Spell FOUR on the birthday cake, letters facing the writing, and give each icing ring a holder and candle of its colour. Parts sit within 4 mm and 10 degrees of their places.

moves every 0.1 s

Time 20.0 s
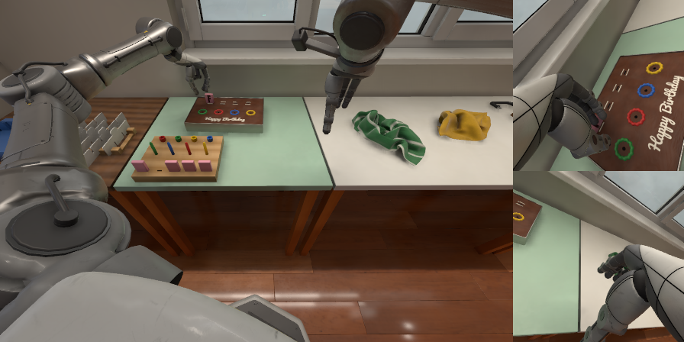C548 R542557350500600500543500590104t509490633i525612635m507613635r489613631e608509286 L441584439500600501433500425024t515469634i526429635m507429635r489457571e392544340

L498501476499518499500
L498500476500518499500
L497501476499519500500
L497501476499519500500
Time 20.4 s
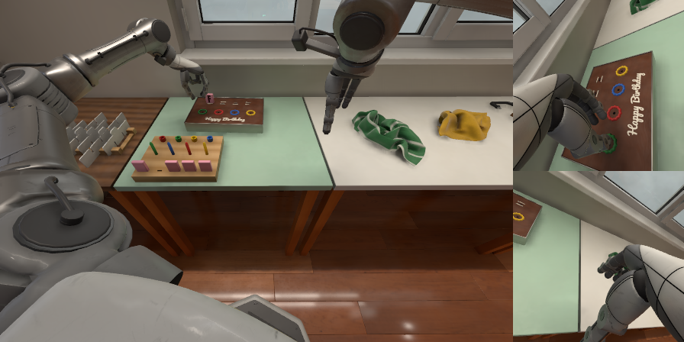C548 R542557350500600500543500590104t509490633i525612635m507613635r489613631e608509286 L440585429500600501415501447024t515469634i526429635m507429635r489457571e388543336

L498502476499518500500
L498502475499518500500
L498501476499518500500
L498502476499519500500
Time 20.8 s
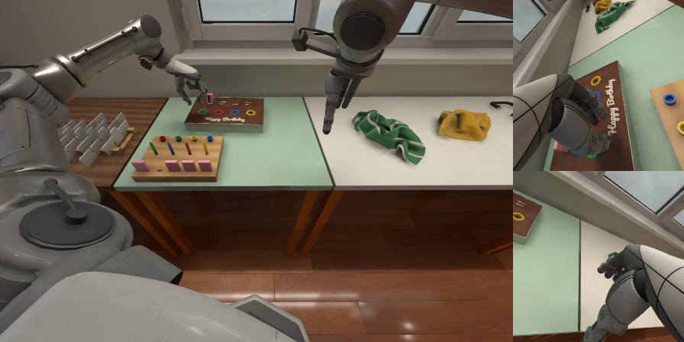C548 R542557350500600500543500590104t509490633i525612635m507613635r489613631e608509286 L439586419500600501404501472024t515469634i526429635m507429635r489457571e384543333

L498502476499519500500
L498502476499518500500
L497501476499518500500e499499499
L497501475499519500500
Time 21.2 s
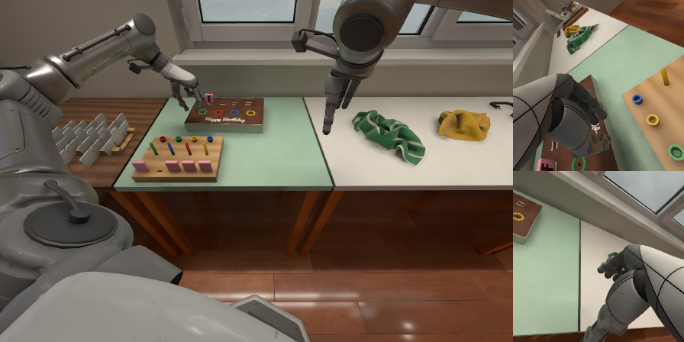C548 R542558350500600500543500590104t509490633i525612635m507613635r489613631e608509286 L438587409501600500400501500024t515469634i526429635m507429635r489457571e382543331

L498502475499518500500
L498502476499518500500
L498502477499518501500
L498502476499519501500
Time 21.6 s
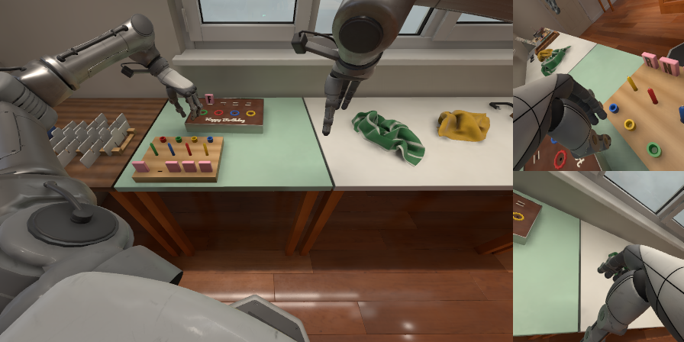C548 R542558350500600500543500590104t509490633i525612635m507613635r489613631e608509286 L437589399500600500404500528024t515469634i526429635m507429635r489457571e381543330

L498501476499519500500
L498501476499518500500
L497502475499518500500
L497502476499518500500
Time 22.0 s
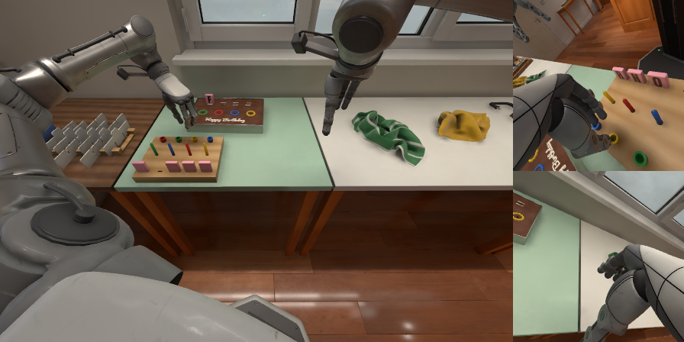C548 R542558350500600500543500590104t509490633i525612635m507613635r489613631e608509286 L436589390501600500414501550024t515469634i526429635m507429635r489457571e379543328

L497501476500518501500
L498502476500519501500
L498502476499519500500e500497499
L498502476499518500500e500497500
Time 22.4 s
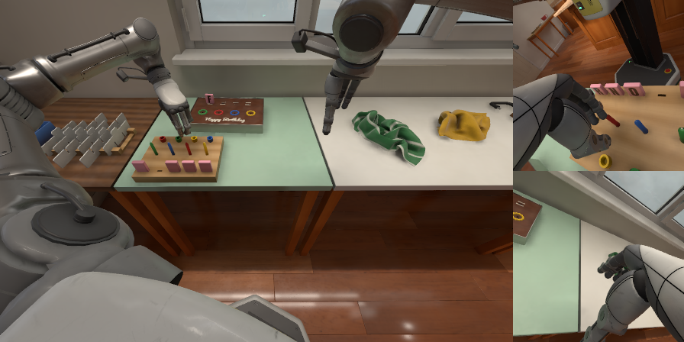C548 R542557350500600500543500590104t509490633i525612635m507613635r489613631e608508286 L435590379500600500434500575024t515469634i526429635m507429635r489457571e378541326

L498501476499518501500
L498501476500518501500
L498502476500518500500
L498501476499518500500
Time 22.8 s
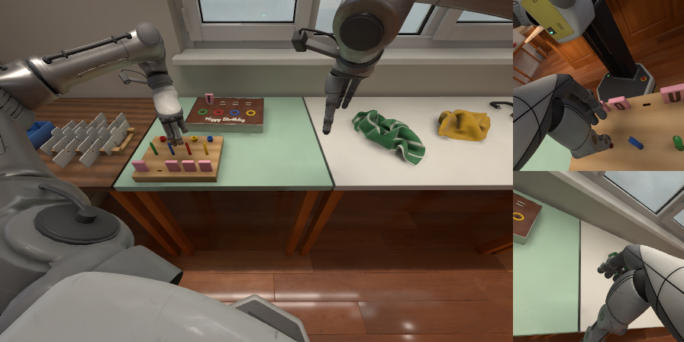C548 R542557350500600500543500590104t509490633i525612635m507613635r489613631e608509286 L434591369500600500457500590024t515469634i526429635m507429635r489457571e376540324

L498502477499518500500
L498502477499518500500
L498502476500518500500
L498503476500518500500
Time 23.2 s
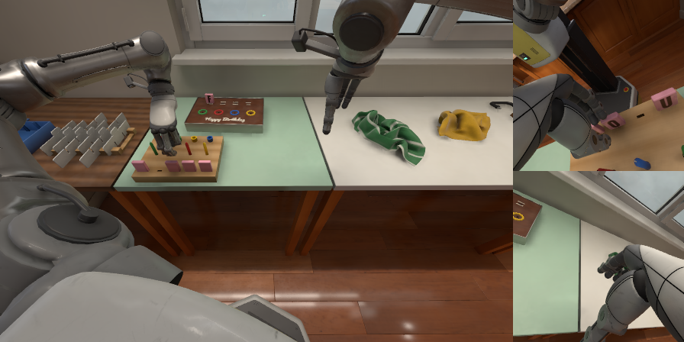C548 R542557350500600500543500590104t509490633i525612635m507613635r489613631e608509286 L433593359500600500484500599024t515469634i526429635m507429635r489457571e375538322

L498504478500516501500
L498504482499512501500
L499503489499507500500
hold
